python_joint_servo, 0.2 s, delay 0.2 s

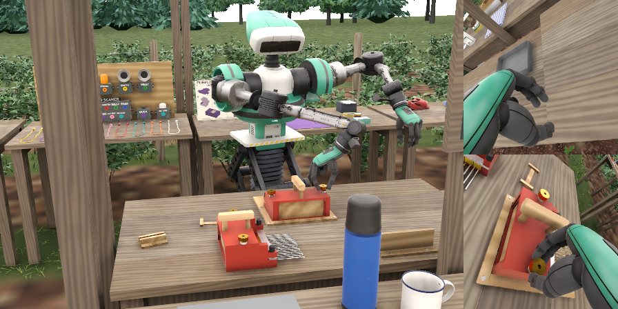R joints 90 -11 -104 26 85 -114 153, 554 -68 940, 0 1 -100, -48 -87 0, 19, tips 16 29 124, 24 63 125, 7 65 125, -10 43 55, -22 42 50. L joints 32 103 -35 126 69 -49 45, 432 378 1008, 0 2 -100, -100 -8 0, 32, tips 15 -23 124, 24 -70 126, 6 -70 125, -10 -40 66, -21 -39 59. Torso joints 292. Base. Camera 1879 -912 1505, -90 35 -28, 37 93 -3
right.servo_j([1.574, -0.186, -1.822, 0.454, 1.480, -1.986, 2.673])
right.gripper.move(0.019)
right.move_thumb(0.016, 0.029, 0.124)
right.move_index(0.024, 0.063, 0.125)
right.move_middle(0.007, 0.065, 0.125)
right.move_ring(-0.010, 0.043, 0.055)
right.move_little(-0.022, 0.042, 0.050)
left.servo_j([0.554, 1.804, -0.602, 2.201, 1.207, -0.858, 0.793])
left.gripper.move(0.032)
left.move_thumb(0.015, -0.023, 0.124)
left.move_index(0.024, -0.070, 0.126)
left.move_middle(0.006, -0.070, 0.125)
left.move_ring(-0.010, -0.040, 0.066)
left.move_little(-0.021, -0.039, 0.059)
torso.move(0.292)
base.move(0.000, 0.000, 0.000)

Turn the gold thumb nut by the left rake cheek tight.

right.servo_j([1.650, 0.092, -1.823, 1.095, 1.279, -1.848, 2.440])
right.gripper.move(0.023)
right.move_thumb(0.016, 0.028, 0.124)
right.move_index(0.024, 0.065, 0.125)
right.move_middle(0.007, 0.067, 0.125)
right.move_little(-0.021, 0.041, 0.051)
left.servo_j([0.556, 1.808, -0.602, 2.203, 1.210, -0.857, 0.793])
left.move_index(0.024, -0.071, 0.125)
left.move_middle(0.006, -0.071, 0.125)
left.move_ring(-0.010, -0.040, 0.065)
